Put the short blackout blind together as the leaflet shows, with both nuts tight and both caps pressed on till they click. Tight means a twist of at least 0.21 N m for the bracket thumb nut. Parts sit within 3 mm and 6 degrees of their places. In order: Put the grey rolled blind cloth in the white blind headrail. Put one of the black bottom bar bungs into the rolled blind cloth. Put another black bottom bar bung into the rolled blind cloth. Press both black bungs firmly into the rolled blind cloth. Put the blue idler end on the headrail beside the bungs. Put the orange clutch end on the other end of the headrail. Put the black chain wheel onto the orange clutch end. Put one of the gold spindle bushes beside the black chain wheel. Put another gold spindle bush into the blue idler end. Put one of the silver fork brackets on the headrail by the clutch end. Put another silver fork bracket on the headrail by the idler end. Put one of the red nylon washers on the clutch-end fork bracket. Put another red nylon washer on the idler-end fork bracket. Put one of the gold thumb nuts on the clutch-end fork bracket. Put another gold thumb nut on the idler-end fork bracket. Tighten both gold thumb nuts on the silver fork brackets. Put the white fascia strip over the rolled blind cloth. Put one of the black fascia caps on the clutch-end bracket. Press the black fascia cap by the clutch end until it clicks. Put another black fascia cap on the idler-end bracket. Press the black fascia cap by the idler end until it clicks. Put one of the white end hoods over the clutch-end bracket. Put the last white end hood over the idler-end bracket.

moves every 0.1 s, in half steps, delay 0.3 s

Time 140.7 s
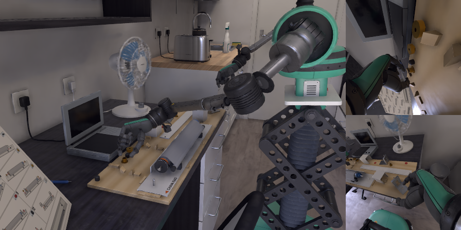C519 R565592626489570430408518533028t515517624i516577626m506544574r490541566l479539560e664507660 L456618480473557422594498466016t515475624i516432625m506456575r490460566l479461560e549557452

hold
hold
hold
hold
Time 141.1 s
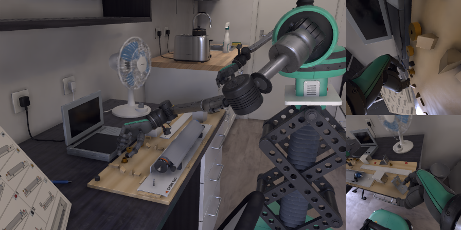C519 R565592626489570430408518533028t515517624i516577626m506544574r490541566l479539560e664507660 L455618480472554421594498465016t515475624i516432625m506456575r490460566l479461560e548558455

hold
hold
hold
L498504502502500500500
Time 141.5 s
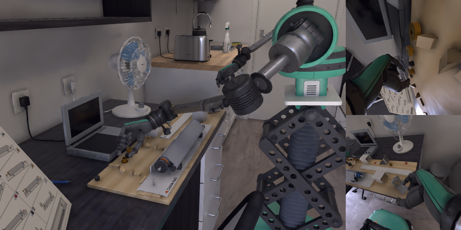C519 R565592626489570430408518533028t515517624i516577626m506544574r490541566l479539560e664508660 L456618480472554421594498465016t515475624i516432625m506456575r490460566l479461560e548558454

L497510505504500499500
L497518507
L497522505502500502500
L498518502
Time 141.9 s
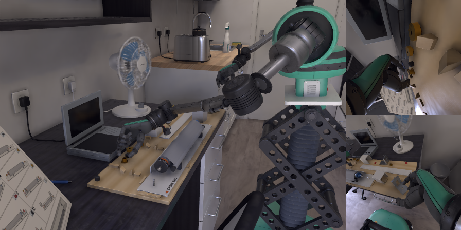C519 R565592626489570430408518533028t515517624i516577626m506544574r490541566l479539560e664508660 L455619481472555421594499465016t515475624i516432625m506456575r490460566l479461560e548558455

L500510500
hold
L502502500
hold
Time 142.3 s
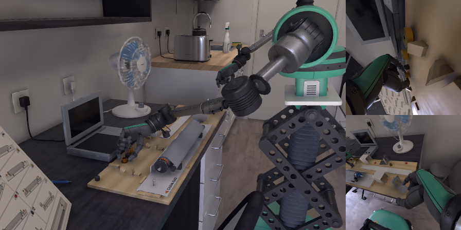C519 R565592626489570430408518533028t515517624i516577626m506544574r490541566l479539560e664508660 L455622482472556422594500465016t515475624i516432625m506456575r490460566l479461560e548560457

L500500500
hold
hold
hold
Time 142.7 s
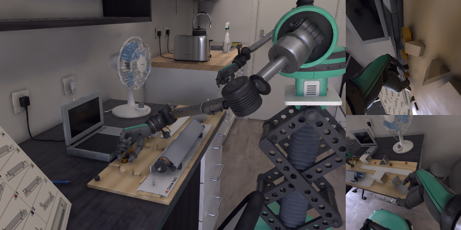C519 R565592626489570430408518533028t515517624i516577626m506544574r490541566l479539560e664508660 L455623482472556422594500465016t515475624i516432625m506456575r490460566l479461560e548560457

Lt500496500i500503500
hold
hold
Lt500497500i500503500
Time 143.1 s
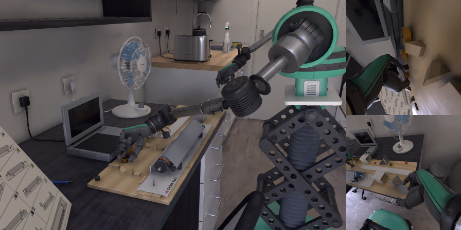C519 R565592626489570430408518533028t515517624i516577626m506544574r490541566l479539560e664508660 L455623481472556422594500465016t515475624i516432625m506456575r490460566l479461560e548560457

Lt500497500i500503500
Li500503500
Lt500497500i500503500
Lt500497500i500503500
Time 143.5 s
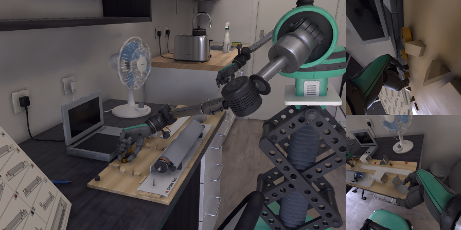C519 R565592626489570430408518533028t515517624i516577626m506544574r490541566l479539560e664508660 L455623482472556422594500465009t515470624i516436625m506457575r490460566l479461560e548560457

Li500504500
Lt500501500i499500500
Lt500496499i500504499m500500499r500500499l500500499
Lt500491497i501508497m500500497r500500497l500500497
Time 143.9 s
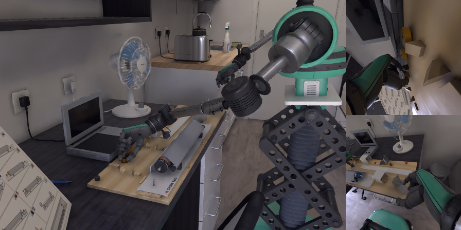C519 R565592626489570430408518533028t515517624i516577626m506544574r490541566l479539560e664508660 L455623481472556422594500465005t515467624i516438625m506456575r490460566l479461560e548560457

Lt501488496i502511496l501500497
Lm500500497r500500497
L500490500t501489497m500500497r500500497l501499498
L500478500502500500500m500500497l501500498
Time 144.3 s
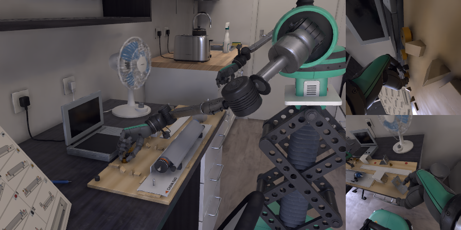C519 R565592626489570430408518533028t515517624i516577626m506544574r490541566l479539560e664508660 L455623481472556422594500465003t515466624i516440625m506456573r490460564l478461558e548560457

L504458497507500496500m500500497r500500497l500500498
L507442494517498492500m500500497r500500497l500500498e502464459
L512434487526498488500
L514432481532496485500m500500497r500499497l500499498
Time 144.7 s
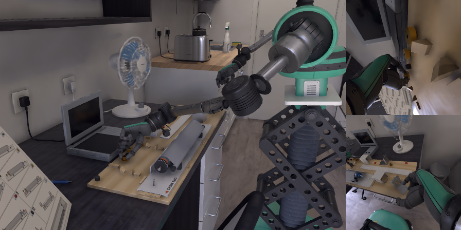C519 R565592626489570430408518533028t515517624i516577626m506544574r490541566l479539560e664508660 L455620481472557423594499465003t515466624i516440625m506456569r490460561l479460555e548559456

L517436474535496482500
L517438472537496482500m500500497l500499498
L519444463537496482500
L522448459535496482500m500499498r500499499l500499499
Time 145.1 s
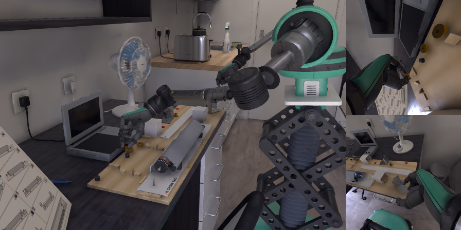C519 R565592626489570430408518533028t515517624i516577626m506544574r490541566l479539560e664508660 L458607479478572434594498467003t515466624i516440625m506456566r490460558l479460553e550551446

L524456450535496482500
L523464446537496482500
L524474440537496482500r499498499
L526484437537496482500
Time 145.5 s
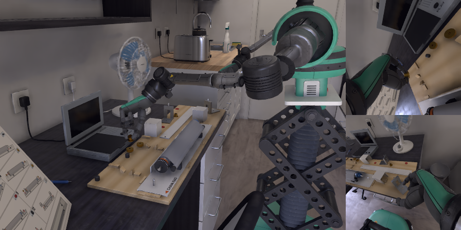C519 R565592626489570430408518533028t515517624i516577626m506544574r490541566l479539560e664508660 L463597472490588454595494468003t515466624i516440625m507455563r490459556l478458551e555541435

L525494435537496482500
L523502436537496482500
L524512440537496484500
L526520441537496484500
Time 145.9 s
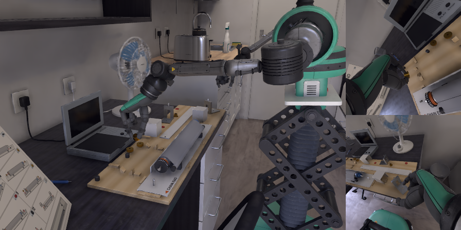C519 R565592626489570430408518533028t515517624i516577626m506544574r490541566l479539560e664508660 L468593461502598478595491469003t515466624i516440625m507455563r490457556l478458551e563530426

L527528445537496482500
L527536451537496482500
L526544460537496482500
L524550470537496484500
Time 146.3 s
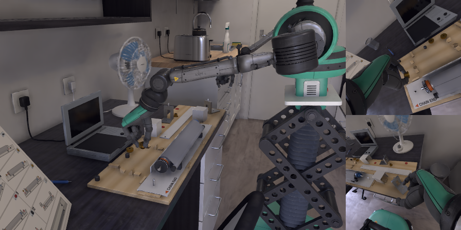C519 R565592626489570430408518533028t515517624i516577626m506544574r490541566l479539560e664508660 L474596449514599504594488469003t515466624i516440625m507455563r490457556l478458551e569524422

L525554484537498484500
L526556499536498484500
L522548508530498486500
L515536511522498489500
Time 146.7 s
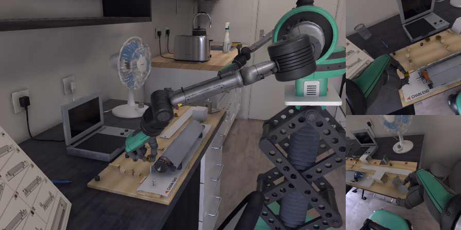C519 R565592626489570430408518533028t515517624i516577626m506544574r490541566l479539560e664508660 L479605442525592530593485468003t515466624i516440625m507455563r490457556l478458551e568527423

L508520509511498496500
hold
L500498500500500500500
L500498500t502489497
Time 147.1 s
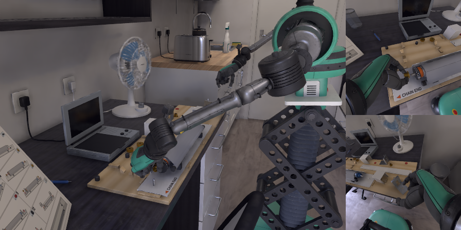C519 R565592626489570430408518533028t515517624i516577626m506544574r490541566l479539560e664508660 L484614443533582547592483466003t515466624i516440625m507455563r490457556l478458551e564537427

hold
hold
hold
hold
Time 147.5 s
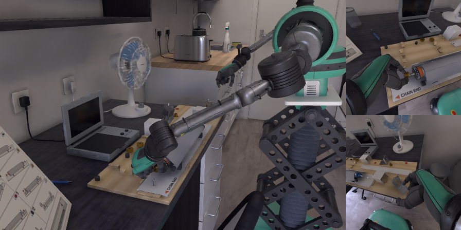C519 R565592626489570430408518533028t515517624i516577626m506544574r490541566l479539560e664508660 L484614444532582547593483466003t515466624i516440625m507455563r490457556l478458551e564538427

hold
hold
hold
hold
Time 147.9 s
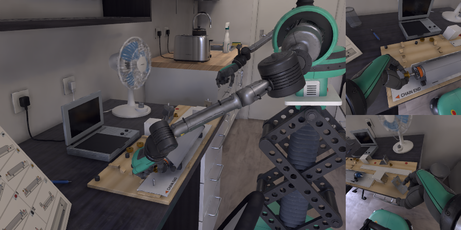C519 R565592626489570430408518533028t515517624i516577626m506544574r490541566l479539560e664508660 L484614444532582547593483466003t516466624i516440625m507455563r490457556l478458551e564538427

hold
hold
hold
hold
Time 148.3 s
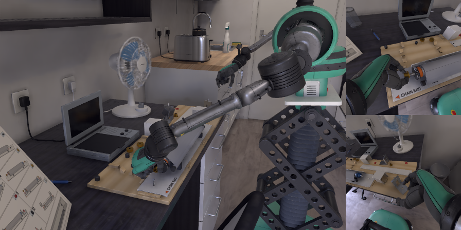C519 R565592626489570430408518533028t515517624i516577626m506544574r490541566l479539560e664508660 L484614444532582547593483466003t516466624i516440625m507455563r490457556l478458551e564538427

hold
L502504500504498499500
L504508501505496497500
L505510505505496497500
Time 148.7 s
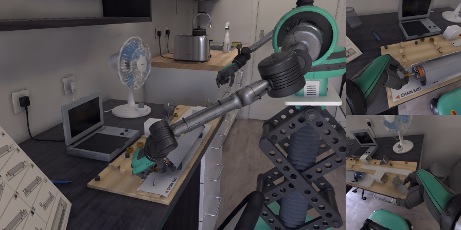C519 R565592626489570430408518533028t515517624i516577626m506544574r490541566l479539560e664508660 L484614444532582547593483466003t516466624i516440625m507455563r490457556l478458551e564538427

L506506509
L508500517500498500500
L508494519496500501500
L506494519494502501500
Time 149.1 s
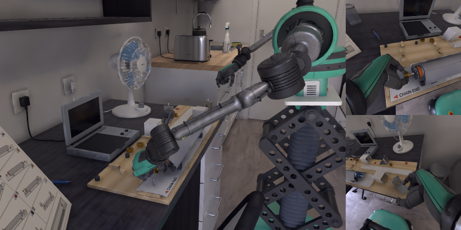C519 R565592626489570430408518533028t515517624i516577626m506544574r490541566l479539560e664508660 L485616444533580551593482468003t516466624i516440625m507455563r490457556l478458551e564539427

L505496513
L502498508498500502500
hold
L500498500
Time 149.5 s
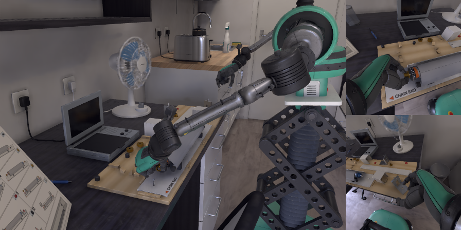C519 R565591626489570430408518533028t515517624i516577626m506544574r490541566l479539560e664508660 L486615448532581548593482468003t516466624i516440625m507455563r490457556l478458551e566536425

hold
hold
hold
hold
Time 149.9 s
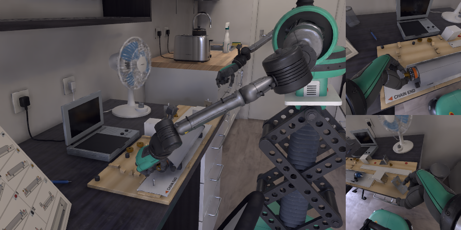C519 R565592626489570430408518533028t515517624i516577626m506544574r490541566l479539560e664508660 L486615449532582548593483468003t516466624i516440625m507455563r490457556l478458551e566535425

hold
Rt500505500i499495500 Lt501495499i501505499
Lt500501500i500501500
Ri500495500 Li500499500
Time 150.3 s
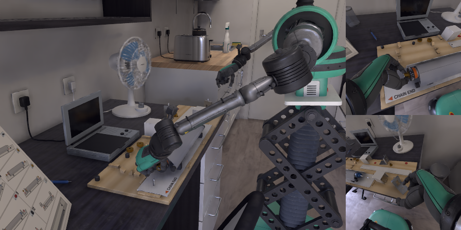C519 R565592626489570430408518533028t515517624i516577626m506544574r490541566l479539560e664508660 L486615449532582548593483468003t516466624i516440625m507455563r490457556l478458551e566535425

Rt500504500i500495500 Lt500501500i500499500
Rt500504500 Lt500501500i500498500
Rt500501500 Lt500503500i500497500
Rt501506499i501492498m500500499r500500499l500500499 Lt500504500i499497500
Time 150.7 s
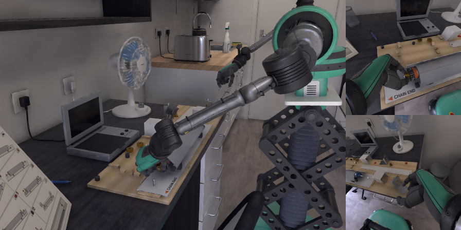C519 R565592626489570430408518533021t515521624i515572626m507544574r490541566l479539560e664508660 L486615449532582548593483468006t515467624i516439625m507455563r490457556l478458551e566535425

Rt500501500i500498500m499500500r499500500 Lt500504500m500502503r500502504l501502502
Ri500501500m500500501l500501500 Lt500503500i500498500m500501506r500501504l500501503
Rm500500501r500500501l500500501 Li500498500m500501508r500502507l501502506
R495498497502498502500 L500494498l500500504
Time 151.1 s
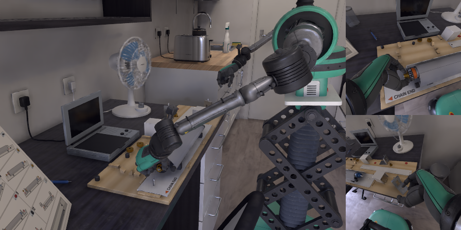C519 R565592626489570430408518533013t515526624i515565625m507544573r490541565l479539559e664508660 L486615449532582548593483468011t515471624i515435625m507455563r490457556l478458551e566535425

R489496494507494505500 L500486498t500501500m500500505r500500503l500500502
R479494486514486509500 L497470496m500500502r500500502l500500502
R468494482521480512500 L495454495m500500502r500500502
R459494478523478513500 L494446493m500500502
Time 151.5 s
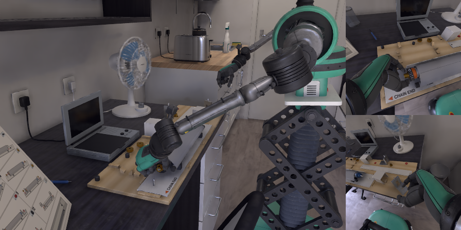C519 R564591625489571431407517533016t515525624i515568625m506544574r490540566l479539560e664508660 L486614448532582548593483468013t515473624i515433625m507457571r490459563l478460557e567535425

R457496478526478515500 L497454496r500500502l501500501
R457496478526478517500 L498468498
R457496480528476517500 L500484500
R455498483528476517500 Ll500501501
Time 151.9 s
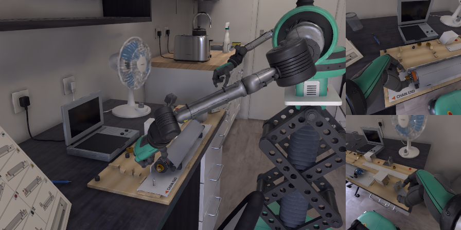C519 R558591622491580440402505521016t515525624i515568625m506544574r490540566l479539560e660512662 L485606447531582548593483468013t515473624i515433625m507457574r490459565l478460558e568530423

R455500483528478517500e483588495 L500500500
R457502480528478517500
R457504480528478517500
R459508482528478517500
